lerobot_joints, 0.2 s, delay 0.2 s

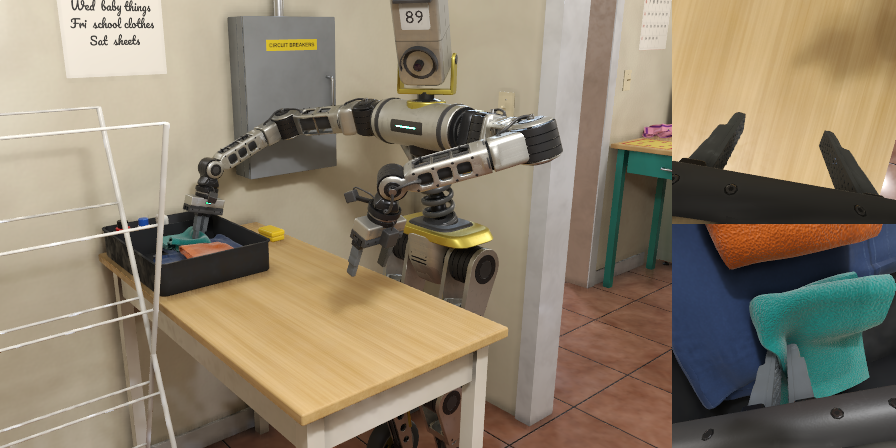R joints 74 71 -97 72 91 -52 -88, 485 -509 59, 27 0 -96, 96 0 27, 8. L joints 104 61 -118 108 107 -58 -48, 421 218 156, 2 -35 -94, -100 -6 0, 80. Torso joints 472. Base. Camera 1256 1225 631, -57 -77 -28, -80 60 -1
{"right_j1.pos": 73.7, "right_j2.pos": 70.6, "right_j3.pos": -96.7, "right_j4.pos": 72.1, "right_j5.pos": 91.2, "right_j6.pos": -51.6, "right_j7.pos": -88.4, "right_grip.pos": 8, "left_j1.pos": 103.7, "left_j2.pos": 60.6, "left_j3.pos": -117.7, "left_j4.pos": 108.0, "left_j5.pos": 107.2, "left_j6.pos": -58.4, "left_j7.pos": -47.7, "left_grip.pos": 72, "t1.pos": 472.4, "forward.pos": 0.0, "left.pos": 0.0, "turn_left.pos": 0.0}

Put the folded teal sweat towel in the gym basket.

{"right_j1.pos": 74.8, "right_j2.pos": 65.4, "right_j3.pos": -96.6, "right_j4.pos": 64.7, "right_j5.pos": 93.3, "right_j6.pos": -61.0, "right_j7.pos": -91.4, "right_grip.pos": 5, "left_j1.pos": 103.7, "left_j2.pos": 60.5, "left_j3.pos": -117.7, "left_j4.pos": 108.0, "left_j5.pos": 107.2, "left_j6.pos": -58.4, "left_j7.pos": -47.7, "left_grip.pos": 72, "t1.pos": 472.3, "forward.pos": -0.1, "left.pos": 0.0, "turn_left.pos": 0.0}
